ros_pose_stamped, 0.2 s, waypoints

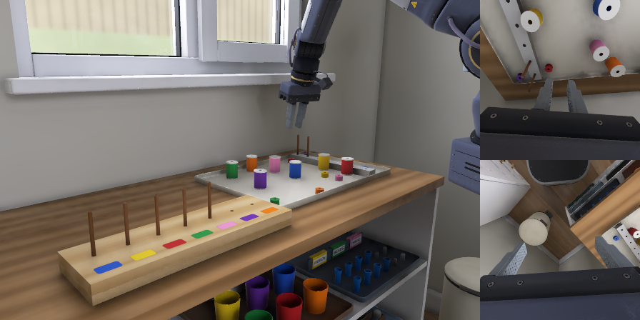R 377 -10 291, 0 0 -100, 0 100 0, 110. L 573 422 133, 23 10 -97, -42 91 0, 22. Base. Camera -527 665 289, 97 -8 -23, -8 -100 0
right_pose: {position: {x: 0.3772, y: -0.0097, z: 0.2915}, orientation: {x: 0.000, y: -1.000, z: 0.001, w: 0.001}}
right_gripper: {position: 0.1100}
left_pose: {position: {x: 0.5729, y: 0.4220, z: 0.1330}, orientation: {x: -0.212, y: 0.969, z: 0.026, w: 0.124}}
left_gripper: {position: 0.0224}
base: {forward: 0.0000, left: 0.0000, turn_left: 0.000}

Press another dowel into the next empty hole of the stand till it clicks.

right_pose: {position: {x: 0.3773, y: -0.0097, z: 0.2915}, orientation: {x: 0.000, y: -1.000, z: 0.000, w: 0.001}}
left_pose: {position: {x: 0.6041, y: 0.3859, z: 0.1277}, orientation: {x: -0.169, y: 0.977, z: 0.023, w: 0.128}}
base: {forward: 0.0000, left: 0.0001, turn_left: 0.000}
